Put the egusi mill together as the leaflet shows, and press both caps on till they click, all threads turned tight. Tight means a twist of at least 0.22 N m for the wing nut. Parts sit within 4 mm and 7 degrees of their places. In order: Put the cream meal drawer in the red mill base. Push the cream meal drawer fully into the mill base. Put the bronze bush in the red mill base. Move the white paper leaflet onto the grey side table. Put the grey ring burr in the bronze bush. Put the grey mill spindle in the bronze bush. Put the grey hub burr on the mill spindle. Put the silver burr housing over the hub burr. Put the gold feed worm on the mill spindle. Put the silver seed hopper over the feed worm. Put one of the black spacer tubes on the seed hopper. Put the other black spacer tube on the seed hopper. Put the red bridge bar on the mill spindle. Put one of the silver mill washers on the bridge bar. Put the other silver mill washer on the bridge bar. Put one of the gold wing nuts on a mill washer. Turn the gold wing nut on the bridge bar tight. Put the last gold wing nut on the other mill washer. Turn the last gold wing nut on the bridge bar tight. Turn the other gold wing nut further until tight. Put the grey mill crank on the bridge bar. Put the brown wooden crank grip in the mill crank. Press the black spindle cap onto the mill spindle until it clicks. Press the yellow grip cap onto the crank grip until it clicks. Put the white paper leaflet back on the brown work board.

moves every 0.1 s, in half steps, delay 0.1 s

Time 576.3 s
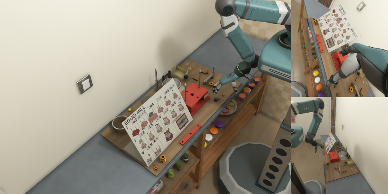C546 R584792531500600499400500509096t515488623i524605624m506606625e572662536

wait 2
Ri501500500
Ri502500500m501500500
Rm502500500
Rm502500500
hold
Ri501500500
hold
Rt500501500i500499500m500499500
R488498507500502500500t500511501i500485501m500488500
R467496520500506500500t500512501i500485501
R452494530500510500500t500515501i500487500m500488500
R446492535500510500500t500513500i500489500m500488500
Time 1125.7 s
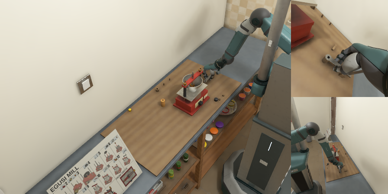C546 R578836613500600500428500570013t515532625i524560627m506560626e626703571

Rt502521492i498490496m499491495
Rt503527489i498487495m499488494
R500500500
hold
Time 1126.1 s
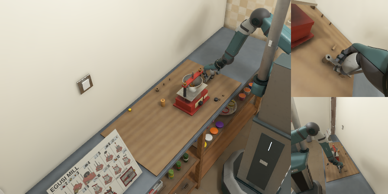C546 R578837613500600500428501570010t515534624i524559625m506560625e626703571

Ri497487495
hold
Rt505525490
hold
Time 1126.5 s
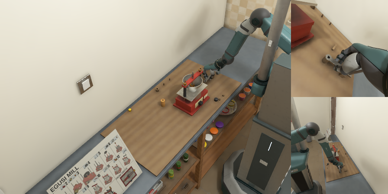C546 R578837613500600500428500570010t515534624i524559626m506560625e626703571

hold
hold
hold
hold
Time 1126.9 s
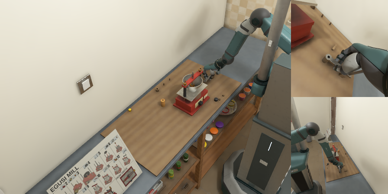C546 R578837613500600500428500570010t516534624i524559626m506559625e626703571

hold
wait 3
R500478500
R500452500
R500426500
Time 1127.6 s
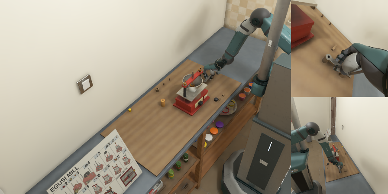C546 R578832613500600500428500570010t516534624i524559626m506559625e628699570

R503410501
R502392504
R502380504
R502374504
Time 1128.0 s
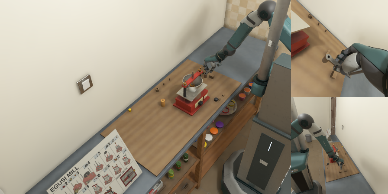C546 R578814613500600500428500570010t516534624i524559626m506559625e636684562

R502374504500502500500
R500372504
R500376504
R502386504
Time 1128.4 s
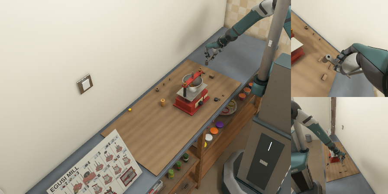C546 R578787614500600500429500570010t516534624i524559626m506559625e647671551

R502400504
R501424502
R499448503
R498474501
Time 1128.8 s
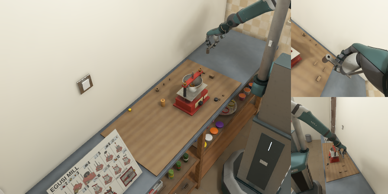C546 R578768614500600500429500570010t516534624i524559626m506559625e654666545

R500492500
hold
hold
B496500500
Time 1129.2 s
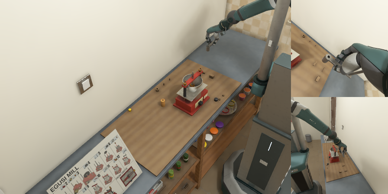C546 R578766615500600500429500570010t516534624i524559626m506559625e654666545

B486500500
B471500500
B457500500
B447500500
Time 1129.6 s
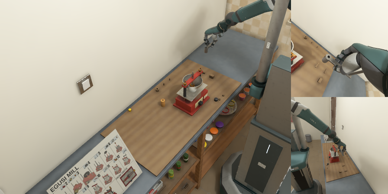C546 R571767607500600500429500570010t516534624i524559626m506559625e647666537

B441500500
B441500500
B445500500
B453500500
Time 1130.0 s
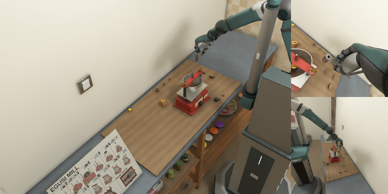C546 R554767589500600500429500570010t516534624i524559626m506559625e630666519

B465500500
B480500500
R504498503
hold
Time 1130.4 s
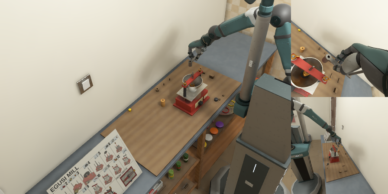C546 R547766581500600500429500570010t516534624i524559626m506559625e623666512

hold
hold
hold
hold
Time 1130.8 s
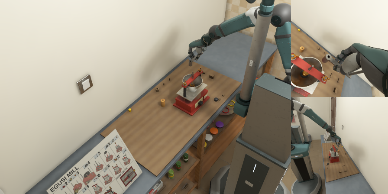C546 R548766582500600500429500570010t516534624i524559626m506559625e623666512

hold
R507502477500498500500
R512508455500496500500
R512514455500496500500
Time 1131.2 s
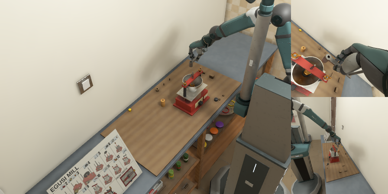C546 R549768576500600500428500569010t516534624i524559626m506559625e625665510

R508516470
R502514486500498500500
hold
hold
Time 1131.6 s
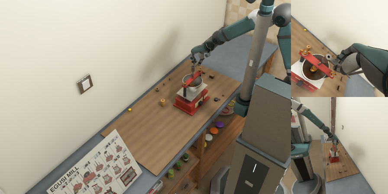C546 R550770573500600500427500568010t516534624i524559626m506559625e625664509

hold
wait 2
R502498499
hold
hold
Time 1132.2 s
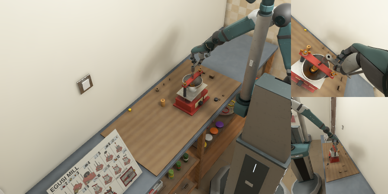C546 R550770573500600500427500568010t516534624i524559626m506559625e625664509

hold
R500506500
R501514497503500501500
R501520497
R501520497
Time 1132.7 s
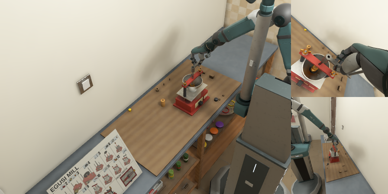C546 R550772573499600501427499568010t516534624i524559626m506559625e624665509

R500512500500500500500
hold
hold
hold
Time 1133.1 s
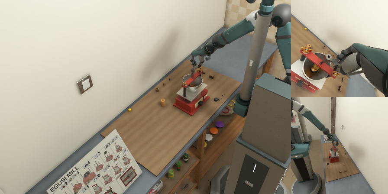C546 R550774573499600501427499568010t516534624i524559626m506559625e623665510

R500502500
R500506500
R502508499
R502510499
R502510499
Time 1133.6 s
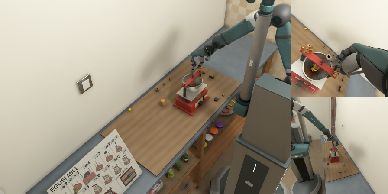C546 R550776573499600501427499568010t516534624i524559626m506559625e623666511

R500510500
R500510500
R500510500
R502510499
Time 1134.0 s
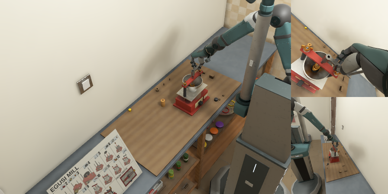C546 R550778573499600501427499568010t516534624i524559626m506559625e622666512

R502510499
R502510499
R500510500
R500508500
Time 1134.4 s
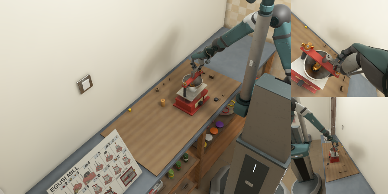C546 R550781573499600501427499568010t516534624i524559626m506559625e620667513

R500508500
R501508497
hold
hold
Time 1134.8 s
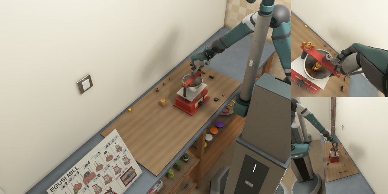C546 R550783573499600501427499568010t516534624i524559626m506559625e620668514

R500498500
hold
Rt502513496i499493498m500494498
Rt501500500i500499500m500499500
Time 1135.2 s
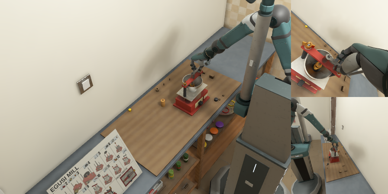C546 R550783573499600501427499568010t516534624i524559626m506559625e620668514

Rt500498500i500502500m500502500
Rt500496500i500504500m500504500
Rt500493499i500509499m500509499
Rt499493500
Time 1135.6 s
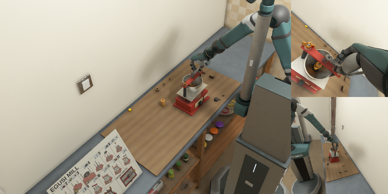C546 R550783573499600501427499568019t516529624i524564626m506564625e620668514

Rt499496500i500505500m500505500
hold
hold
hold
R500476500t500492500i500507500m500508500
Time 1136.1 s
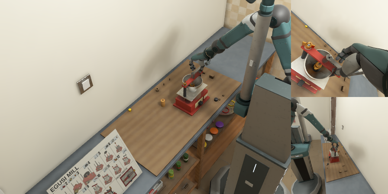C546 R550782573499600501427499568029t515525624i524569626m506569625e620668514

R499452503502498499500
R493438512507490497500m500506500
R484440523514482493500
R473462537521472488500
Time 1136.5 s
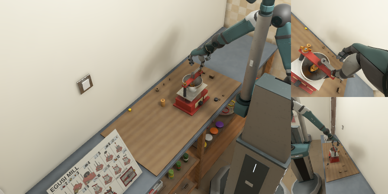C546 R548771576501600506422497562043t515518624i524576626m506576625e623665510

R465486547528464485500
R462500555534458484500
R460506556536458483500
R462524555536460483500
